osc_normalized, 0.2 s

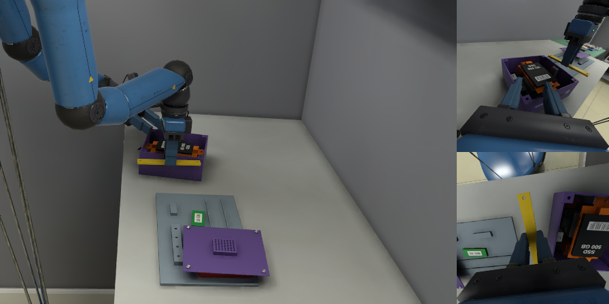R 454 -91 80, 0 0 -100, 46 89 0, 19. L 527 101 86, 26 -93 -26, -96 -27 -1, 44. Base. Camera -377 -1256 735, 61 69 -40, 78 -62 11

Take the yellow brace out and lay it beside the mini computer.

[-0.002, -0.003, -0.187, -0.004, 0.001, -0.271, 0.99, 0.000, 0.000, 0.000, 0.000, 0.000, 0.000, 0.06, 0.000, 0.000, 0.000]
